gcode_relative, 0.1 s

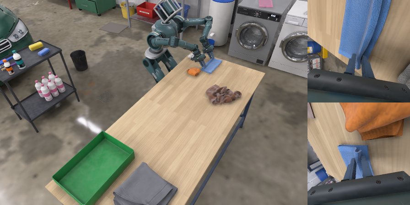R 526 -62 31, 59 1 -81, -81 0 -59, 16. L 523 121 31, 58 -1 -81, -81 -1 -58, 17. Base. Camera 1280 -1814 1350, -45 56 -69, 80 60 -4

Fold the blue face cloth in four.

T1 G91 G1 X0.4 Y-0.1 Z0.7 A0.0 B0.0 C-0.3 S20.4
T2 G91 G1 X-0.1 Y-0.2 Z1.3 A0.0 B0.0 C0.0 S20.3
